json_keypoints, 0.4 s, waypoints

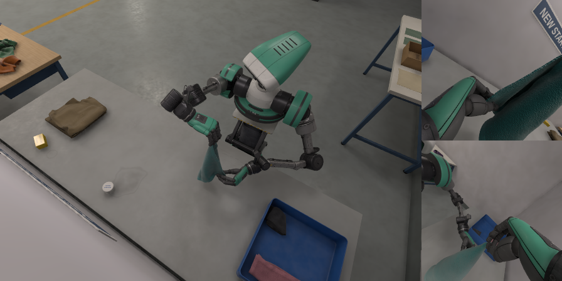R 530 -48 463, -3 26 -96, -20 94 26, 0, tips 17 44 122, 21 58 126, 5 53 123, -12 51 122, -27 54 110. L 534 13 205, 28 -94 -21, -96 -28 -1, 0, tips 15 -41 126, 20 -55 127, 2 -50 127, -13 -47 121, -28 -49 110. Base. Camera 978 168 1161, -51 -25 -82, -50 86 5
{"right": {"points": [533.8, -78.9, 579.0, 532.2, -57.0, 460.6, 528.3, -38.1, 465.8], "thumb": [16.7, 43.6, 121.8], "index": [21.1, 58.3, 125.7], "middle": [4.7, 53.4, 123.2], "ring": [-12.4, 51.4, 121.7], "little": [-27.3, 54.0, 109.6]}, "left": {"points": [500.5, 125.4, 230.3, 524.1, 10.0, 205.3, 543.3, 15.6, 205.6], "thumb": [15.0, -40.5, 126.1], "index": [20.1, -55.0, 126.9], "middle": [1.8, -50.4, 127.0], "ring": [-12.9, -46.5, 121.1], "little": [-27.6, -49.3, 109.6]}, "base": [0.0, 0.0, 0.000]}

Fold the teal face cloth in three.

{"right": {"points": [533.7, -78.9, 579.1, 532.2, -56.9, 460.7, 528.2, -38.1, 466.0], "thumb": [16.4, 52.3, 117.9], "index": [20.4, 47.4, 121.7], "middle": [4.7, 53.3, 123.1], "little": [-27.3, 54.9, 109.6]}, "left": {"thumb": [17.3, -64.4, 117.1], "index": [19.5, -39.6, 121.4], "middle": [4.1, -41.3, 122.4], "ring": [-12.9, -46.4, 121.1], "little": [-27.6, -49.2, 109.6]}, "base": [0.0, -0.2, 0.000]}
